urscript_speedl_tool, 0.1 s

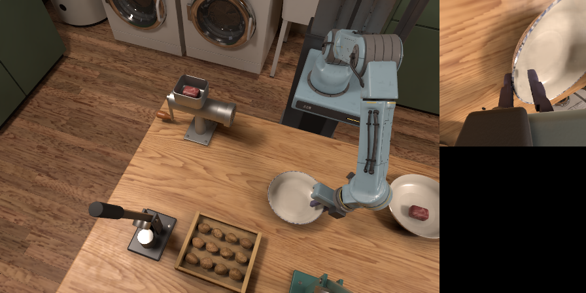R 302 923 361, -35 93 13, -87 -37 33, 23. Base. Camera 959, 0 85 53, 100 0 0

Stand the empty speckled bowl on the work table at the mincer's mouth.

speedl(in_tool([0.000, 0.000, 0.000, 0.00, 0.00, 0.00]), a=5)
rq_move(253)
set_base([0.000, 0.000, 0.00])
